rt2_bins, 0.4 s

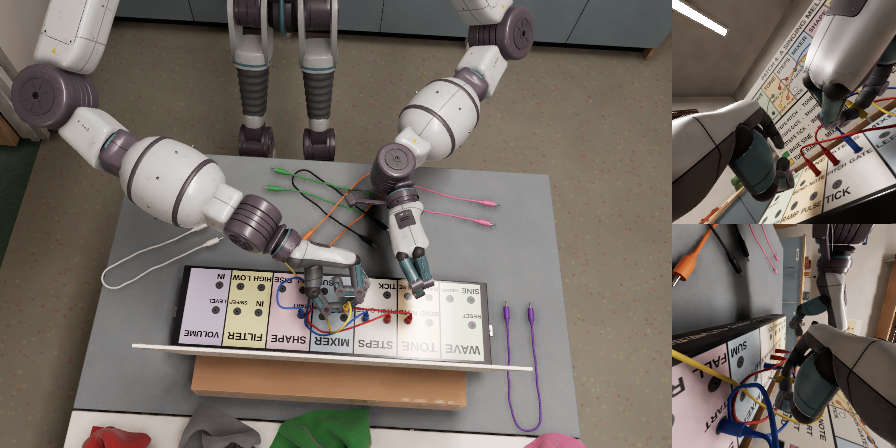R 707 188 113, 75 35 -56, -38 92 7, 0, tips 24 43 134, 28 68 136, 8 56 78. L 669 322 131, 70 32 -64, -65 -6 -75, 7, tips 24 -39 133, 26 -78 136, 9 -55 93. Base. Camera 1039 150 1194, -43 1 -90, -4 100 3

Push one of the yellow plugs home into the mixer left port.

0 128 128 125 128 128 128 255 128 126 129 128 130 129 128 128 128 128 128 128 128 128 128 240 128 128 128 128 128 128 128 128 128 128 128 128
